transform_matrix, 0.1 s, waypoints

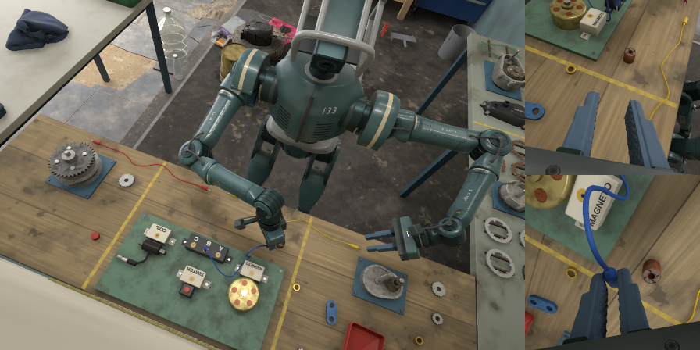R 474 36 146, 15 19 -97, -73 -64 -24, 12. L 384 311 216, 25 -75 -61, -96 -24 -10, 26. Base. Camera 777 25 1039, -50 -9 -86, -34 93 10
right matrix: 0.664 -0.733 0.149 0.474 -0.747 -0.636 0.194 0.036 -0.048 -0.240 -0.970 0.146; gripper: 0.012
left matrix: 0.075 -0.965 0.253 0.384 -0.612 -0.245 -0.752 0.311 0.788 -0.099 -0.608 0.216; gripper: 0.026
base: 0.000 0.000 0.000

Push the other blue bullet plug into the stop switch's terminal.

right matrix: 0.732 -0.625 0.273 0.521 -0.663 -0.745 0.073 -0.021 0.157 -0.235 -0.959 0.144; gripper: 0.000
left matrix: 0.182 -0.943 0.280 0.383 -0.536 -0.334 -0.775 0.310 0.824 -0.009 -0.566 0.217
